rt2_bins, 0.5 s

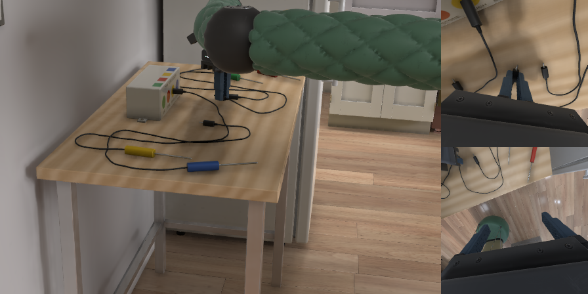R 580 -504 286, 0 0 -100, 0 -100 0, 110. L 782 -313 31, 0 0 -100, -40 -92 0, 11. Camera 306 1262 562, 27 -89 -38, -95 -30 2

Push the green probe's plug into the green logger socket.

0 128 128 128 128 128 128 0 148 180 153 127 128 187 255
